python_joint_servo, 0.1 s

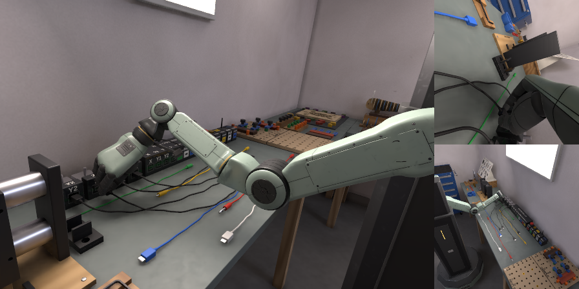R joints 86 47 66 39 -87 -98, 264 -728 43, 8 -50 -87, 99 15 0, 4, tips 20 40 149, 21 72 151, 8 54 76, -14 52 68. Torso joints 468. Base. Camera 631 -128 425, -78 -53 -33, -58 81 9
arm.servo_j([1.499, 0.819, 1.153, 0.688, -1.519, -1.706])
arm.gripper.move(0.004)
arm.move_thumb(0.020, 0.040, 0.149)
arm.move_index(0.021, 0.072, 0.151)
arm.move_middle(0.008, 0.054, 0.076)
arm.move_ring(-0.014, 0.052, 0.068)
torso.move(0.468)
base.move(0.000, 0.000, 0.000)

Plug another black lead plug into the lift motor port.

arm.servo_j([1.492, 0.815, 1.158, 0.675, -1.502, -1.684])
arm.gripper.move(0.000)
arm.move_thumb(0.022, 0.050, 0.146)
arm.move_index(0.022, 0.061, 0.148)
